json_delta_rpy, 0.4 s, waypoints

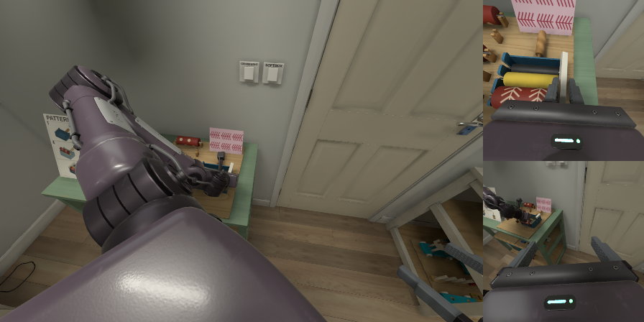R 406 -94 344, 31 85 -42, 94 -35 -2, 110. L 340 451 90, 53 46 -71, 65 -76 -1, 20. Base. Camera 102 62 691, 42 52 -75, 78 -63 0

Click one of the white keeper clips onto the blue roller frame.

{"right": {"position": {"x": 0.6, "y": -0.2, "z": -0.6}}, "left": {"position": {"x": 5.0, "y": 1.6, "z": 15.5}, "rotation": {"roll": -3.2, "pitch": 3.9, "yaw": -0.2}, "grip": 0.00}, "base": {"forward": -0.5, "left": -0.4, "turn_left": 0.0}}
